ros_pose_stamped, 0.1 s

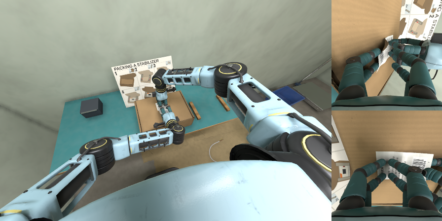R 545 -124 125, 1 0 -100, -100 0 -1, 4, tips 19 -10 131, 19 11 131, -19 11 131, -19 -9 131. L 467 -123 141, 88 -1 -48, 48 -1 88, 24, tips 19 20 131, 19 -20 131, -19 -26 130, -19 20 131. Base. Head -18 57. Camera 117 -15 718, 52 -17 -84, -30 -95 0
right_pose: {position: {x: 0.5454, y: -0.1243, z: 0.1252}, orientation: {x: -0.707, y: 0.707, z: -0.004, w: 0.006}}
right_gripper: {position: 0.0042}
right_thumb: {thumb_x: 0.0186, thumb_y: -0.0096, thumb_z: 0.1309}
right_index: {index_x: 0.0186, index_y: 0.0108, index_z: 0.1310}
right_middle: {middle_x: -0.0186, middle_y: 0.0107, middle_z: 0.1312}
right_ring: {ring_x: -0.0186, ring_y: -0.0091, ring_z: 0.1310}
left_pose: {position: {x: 0.4669, y: -0.1233, z: 0.1408}, orientation: {x: 0.613, y: 0.601, z: 0.360, w: 0.364}}
left_gripper: {position: 0.0243}
left_thumb: {thumb_x: 0.0188, thumb_y: 0.0201, thumb_z: 0.1314}
left_index: {index_x: 0.0186, index_y: -0.0204, index_z: 0.1310}
left_middle: {middle_x: -0.0186, middle_y: -0.0258, middle_z: 0.1299}
left_ring: {ring_x: -0.0186, ring_y: 0.0196, ring_z: 0.1311}
base: {forward: 0.0000, left: 0.0000, turn_left: 0.000}
head: {pan: -0.309, tilt: 0.995}

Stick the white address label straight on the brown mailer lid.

right_pose: {position: {x: 0.5446, y: -0.1250, z: 0.1180}, orientation: {x: -0.707, y: 0.708, z: -0.003, w: 0.003}}
right_gripper: {position: 0.0062}
right_thumb: {thumb_x: 0.0186, thumb_y: -0.0108, thumb_z: 0.1312}
right_index: {index_x: 0.0186, index_y: 0.0100, index_z: 0.1314}
right_middle: {middle_x: -0.0186, middle_y: 0.0105, middle_z: 0.1316}
right_ring: {ring_x: -0.0186, ring_y: -0.0140, ring_z: 0.1320}
left_pose: {position: {x: 0.4662, y: -0.1238, z: 0.1396}, orientation: {x: 0.616, y: 0.599, z: 0.358, w: 0.366}}
left_gripper: {position: 0.0233}
left_thumb: {thumb_x: 0.0188, thumb_y: 0.0202, thumb_z: 0.1314}
left_index: {index_x: 0.0186, index_y: -0.0201, index_z: 0.1308}
left_middle: {middle_x: -0.0186, middle_y: -0.0278, middle_z: 0.1309}
left_ring: {ring_x: -0.0186, ring_y: 0.0198, ring_z: 0.1310}
base: {forward: -0.0002, left: 0.0000, turn_left: 0.000}
head: {pan: -0.308, tilt: 0.995}
